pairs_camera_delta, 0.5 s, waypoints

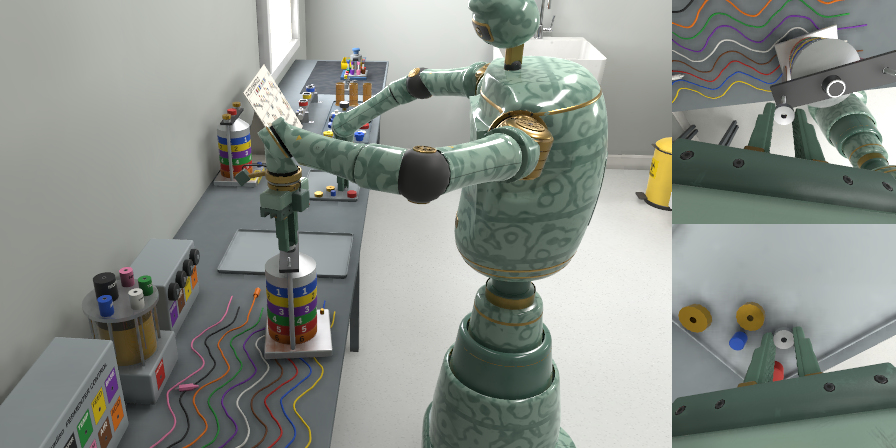R 24 -127 2251, -1 89 45, 50 -39 77, 22. L -95 35 1347, 3 90 43, 45 -39 80, 22. Base. Camera 920, -1 -89 -45

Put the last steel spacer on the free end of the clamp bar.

R: position x=-10 y=-66 z=-66 rotation rx=-0.4 ry=-8.3 rz=-4.3 grip=-22 | L: position x=+0 y=+20 z=+10 rotation rx=+0.1 ry=+0.0 rz=+0.0 grip=-22 | base forward=+0 left=+0 turn_left=+0.0
